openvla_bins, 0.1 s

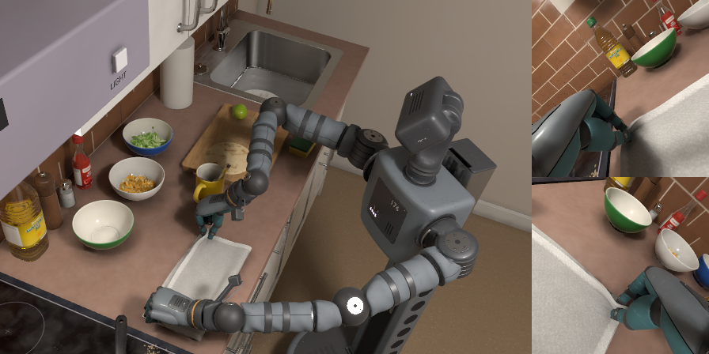R -155 151 1431, -13 78 61, -97 -23 8, 0, tips 15 39 125, 16 53 126, 6 45 63, -10 43 56, -22 42 51. L -254 310 1237, -54 49 68, 77 62 15, 0, tips 16 -38 126, 16 -53 126, 6 -45 63, -10 -43 56, -22 -42 51. Camera 1116, 12 -73 -68

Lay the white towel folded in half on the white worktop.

128 128 128 128 128 128 0 128 128 128 128 128 128 128 128 128 128 128 128 128 128 128 128 128 127 128 128 128 0 128 128 128 128 127 128 128 128 128 128 128 128 128 128 128
